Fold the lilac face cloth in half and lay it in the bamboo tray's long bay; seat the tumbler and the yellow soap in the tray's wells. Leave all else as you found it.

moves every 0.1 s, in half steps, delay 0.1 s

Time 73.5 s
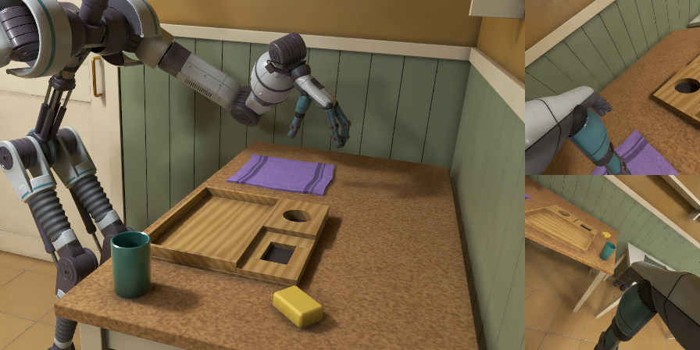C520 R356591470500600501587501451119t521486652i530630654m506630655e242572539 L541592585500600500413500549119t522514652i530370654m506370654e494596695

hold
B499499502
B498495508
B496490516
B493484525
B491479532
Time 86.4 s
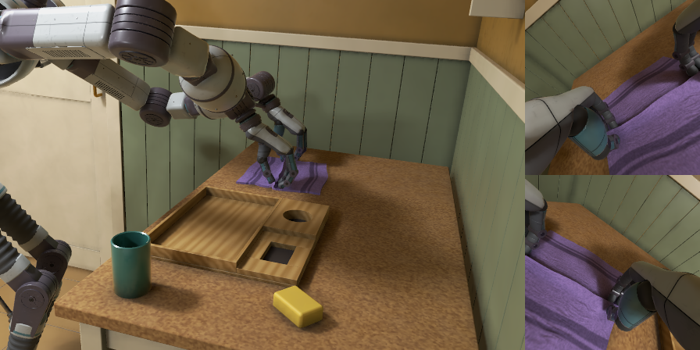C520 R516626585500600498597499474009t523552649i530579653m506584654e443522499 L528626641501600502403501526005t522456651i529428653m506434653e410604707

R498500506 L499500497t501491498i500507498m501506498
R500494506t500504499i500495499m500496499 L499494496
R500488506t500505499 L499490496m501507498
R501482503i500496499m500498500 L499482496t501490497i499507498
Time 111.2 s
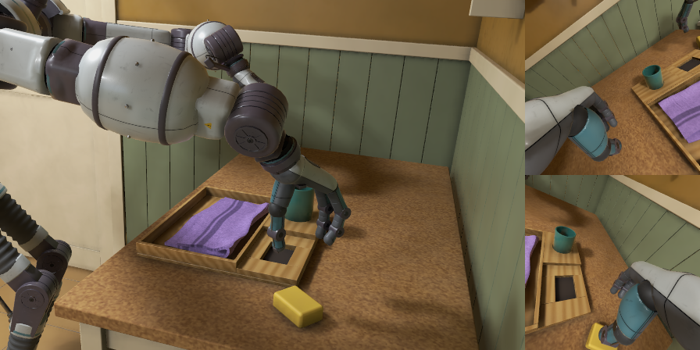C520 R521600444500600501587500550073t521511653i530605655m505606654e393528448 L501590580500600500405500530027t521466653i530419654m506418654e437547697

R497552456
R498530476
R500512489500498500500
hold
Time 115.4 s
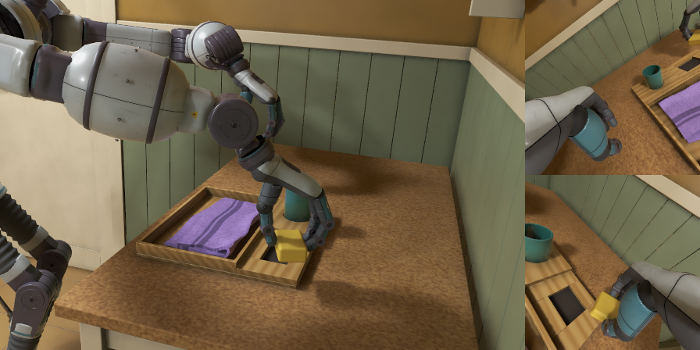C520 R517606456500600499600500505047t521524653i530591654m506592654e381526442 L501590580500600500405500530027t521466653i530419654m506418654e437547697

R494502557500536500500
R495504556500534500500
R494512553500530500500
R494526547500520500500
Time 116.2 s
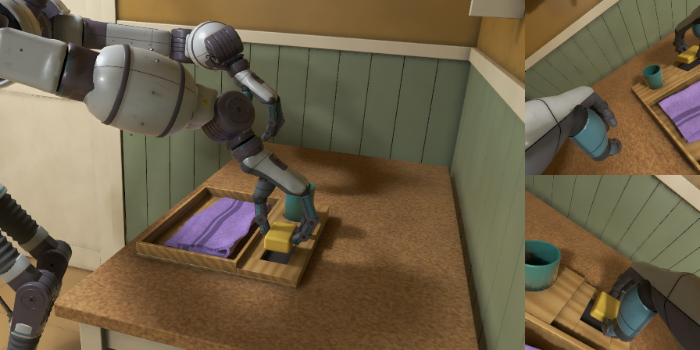C520 R515614475500600500595500470047t521524653i530591654m506592654e386525445 L501590580500600500405500530027t521466653i530419654m506418654e437547697

Re502498501
hold
hold
hold
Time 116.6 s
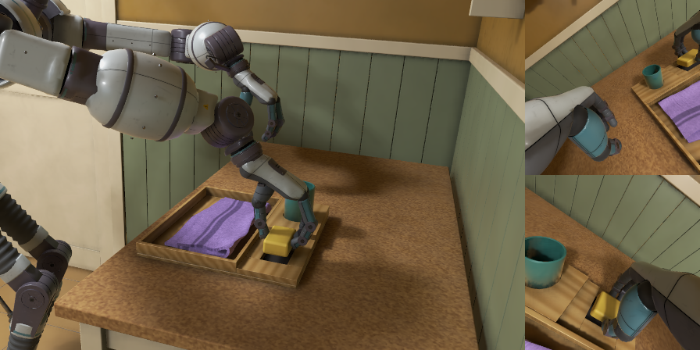C520 R515615477500600500595500470047t521524653i530591654m506592654e387524445 L501590580500600500405500530027t521466653i530419654m506418654e437547697

hold
hold
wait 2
R497502501500502500500
R497506503500504500500t502516497i499489498
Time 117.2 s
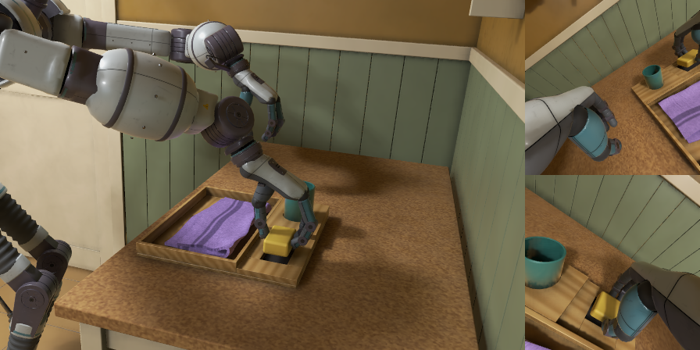C520 R515616477500600500595500470047t521524653i530591654m506592654e387524445 L501590580500600500405500530027t521466653i530419654m506418654e437547697

R497510503
R499510502
R500510500
R500510500
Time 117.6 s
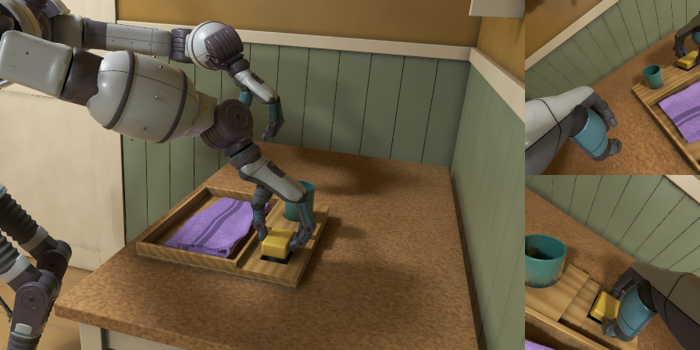C520 R514617477500600500595500468047t522524653i530591654m506592654e387525445 L501590580500600500405500530027t521466653i530419654m506418654e437547697

R500510500
R500510500
R500510500
R500510500
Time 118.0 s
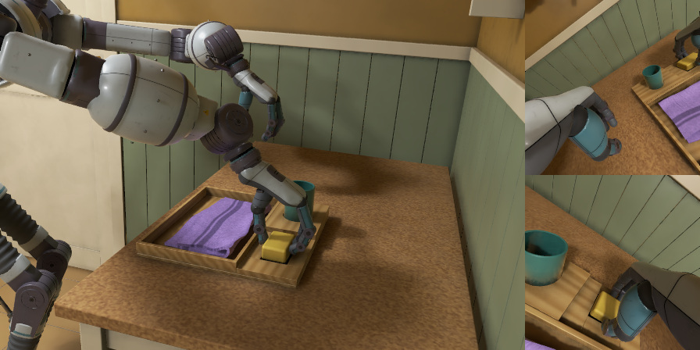C520 R514619477500600500595500468047t522524653i530591654m505592654e388525446 L501590580500600500405500530027t521466653i530419654m506418654e437547697

R500510500
R498510499
R498508499
hold
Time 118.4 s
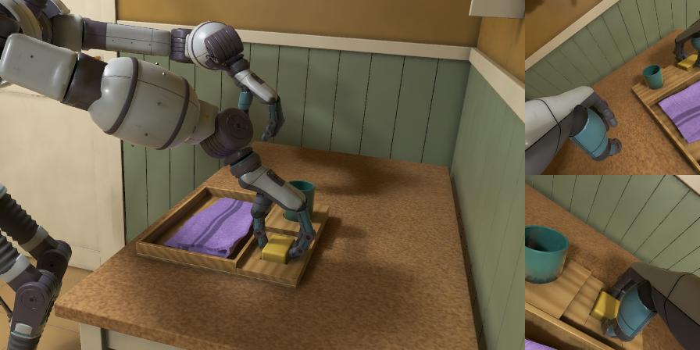C520 R514621477500600500595500468047t522524653i530591654m505592654e389525446 L501590580500600500405500530027t521466653i530419654m506418654e437547697

hold
hold
R500500500
hold
hold
Rt500516497
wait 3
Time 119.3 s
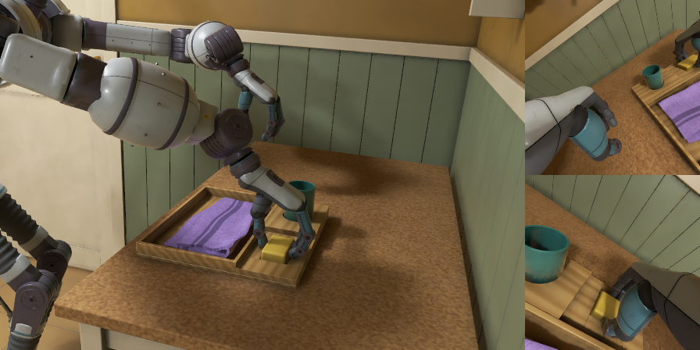C520 R514621477500600500595500468047t522525653i529591654m505592654e389525446 L501590580500600500405500530027t521466653i530419654m506418654e437547697

hold
Rt500511499i500492499m501496499
Rt500503500i500498500m500499500
Rt500499500i500501500m500501500
hold
Ri500501500m500501500
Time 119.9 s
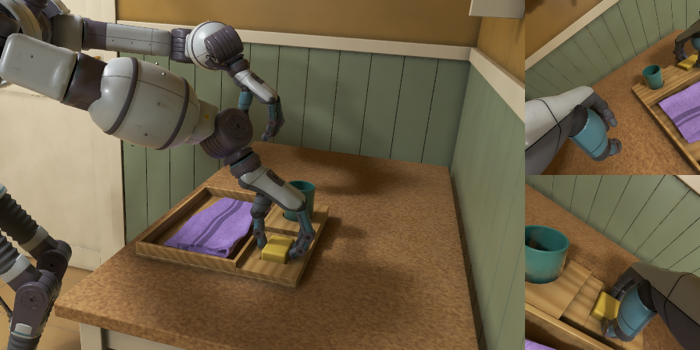C520 R514621477500600500595500468050t521523653i530593655m506593655e389525446 L501590580500600500405500530027t521466653i530419654m506418654e437547697

Rt500499500i500501500m500501500
Rt500497500i500503500m500504500
Ri500504500
Ri500502500
hold
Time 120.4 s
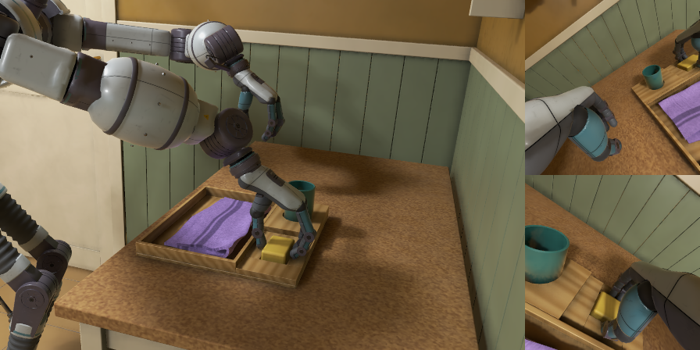C520 R514621477500600500595500468055t521520653i530596655m506596654e389525446 L501590580500600500405500530027t521466653i530419654m506418654e437547697

R500498500t500499500i500501500m500501500
R500488500t500495500i500504500m500504500
R498472499i500505500m500504500
R496444499
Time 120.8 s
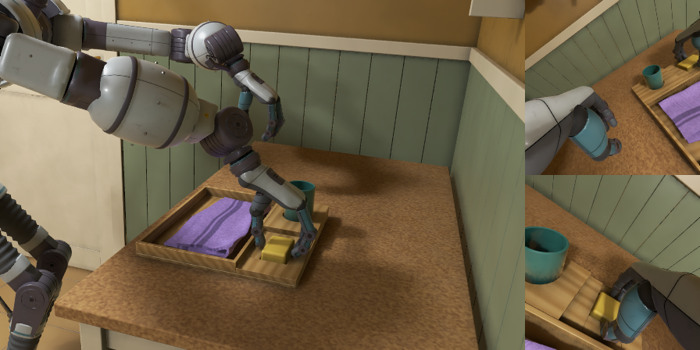C520 R514620477500600500595500469061t521517653i530599655m506599654e388525446 L501590580500600500405500530027t521466653i530419654m506418654e437547697

R487418493
R471402487
R452402481
R442412477
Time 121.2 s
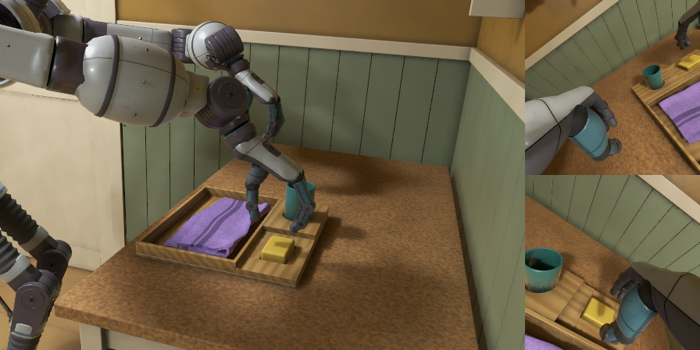C520 R510604475500600500595500468065t521515653i530601655m506601654e381524443 L501590580500600500405500530027t521466653i530419654m506418654e437547697

R443426475
R458450481
R474468489
hold
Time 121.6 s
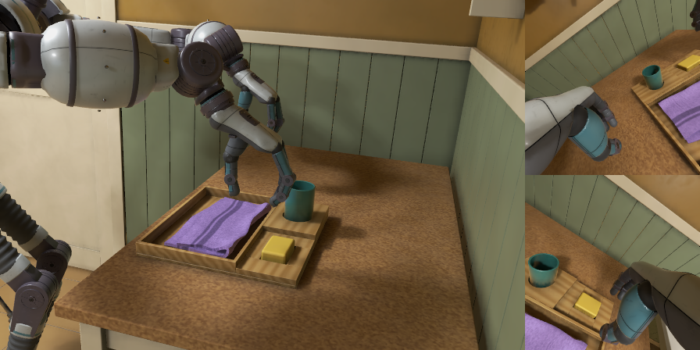C520 R501591471501600500595499468066t521515653i530601655m506601654e367530438 L501590580500600500405500530027t521466653i530419654m506418654e437547697

R498496499
hold
hold
hold
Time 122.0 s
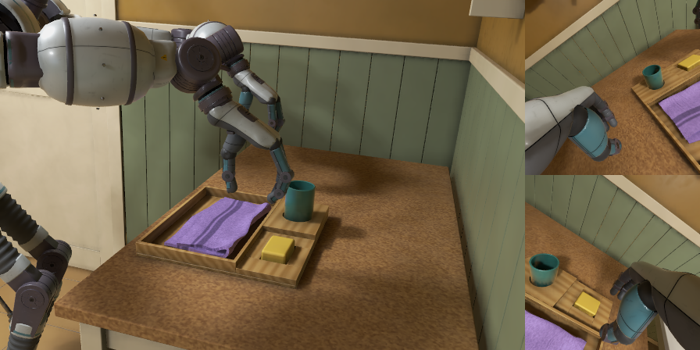C520 R499590471500600500595500468066t521515653i530601655m506601654e366530437 L501590580500600500405500530027t521466653i530419654m506418654e437547697

hold
hold
hold
hold
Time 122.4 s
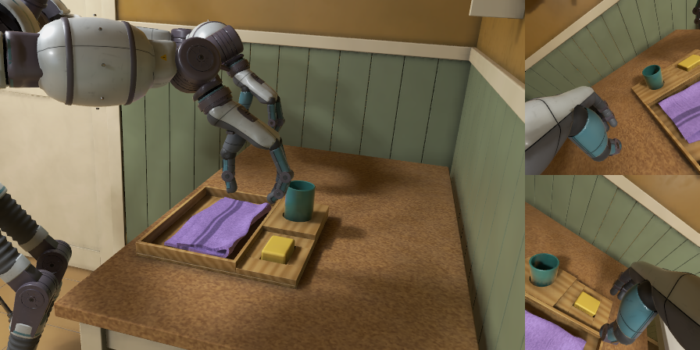C520 R499590471500600500595500468066t521515653i530601655m506601654e366530437 L501590580500600500405500530027t521466653i530419654m506418654e437547697

hold
hold
hold
hold
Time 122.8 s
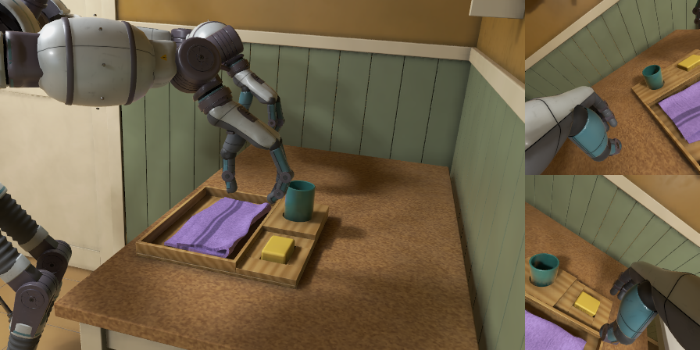C520 R499590471500600500595500468066t521515653i530601655m506601654e366530437 L501590580500600500405500530027t521466653i530419654m506418654e437547697

done
